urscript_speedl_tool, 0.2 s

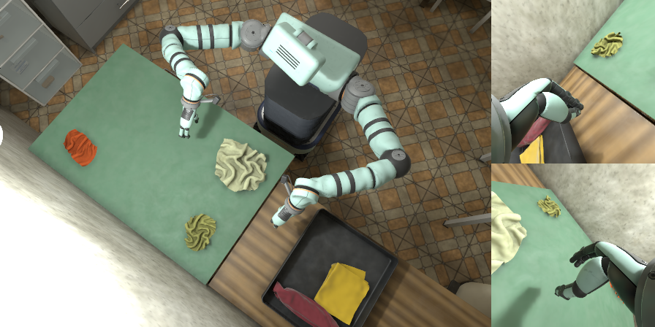R -209 1112 415, 0 100 0, -49 0 -87, 51, tips 13 7 105, 18 71 105, 3 71 105. L 98 1127 90, 0 100 0, 64 0 77, 0, tips 11 -38 102, 20 -41 105, 3 -42 106. Base. Camera 1245, -1 97 25, 100 1 0

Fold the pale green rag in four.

speedl(in_tool([0.047, 0.019, 0.013, 0.00, 0.00, -0.13]), a=5) # right
rq_move(114) # right
set_thumb([0.000, 0.027, -0.001]) # right
set_index([-0.002, -0.029, -0.001]) # right
set_middle([-0.001, -0.022, 0.000]) # right
speedl(in_tool([0.036, 0.023, 0.008, 0.00, 0.00, 0.00]), a=5) # left
rq_move(255) # left
set_thumb([0.000, 0.008, 0.002]) # left
set_index([0.009, -0.003, -0.001]) # left
set_middle([-0.002, -0.007, 0.001]) # left
set_base([0.000, 0.000, 0.00])
